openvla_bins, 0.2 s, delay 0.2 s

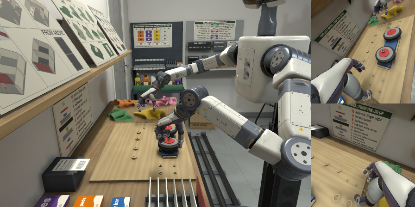R -52 40 1306, 3 100 -9, -100 3 -1, 45, tips 15 6 122, 15 88 122, 6 44 74, -10 40 66, -22 39 59. L 57 145 835, 2 96 29, 79 16 -59, 64, tips 15 -7 125, 24 -86 126, 6 -87 126, -10 -40 66, -21 -39 59. Base. Camera 522, -2 -96 -29

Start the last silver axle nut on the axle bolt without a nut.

127 137 132 127 128 129 121 128 128 128 128 128 128 128 128 128 128 128 128 128 128 128 128 128 128 128 128 128 170 128 128 128 128 128 128 128 128 128 128 128 128 128 128 128 128 128 128
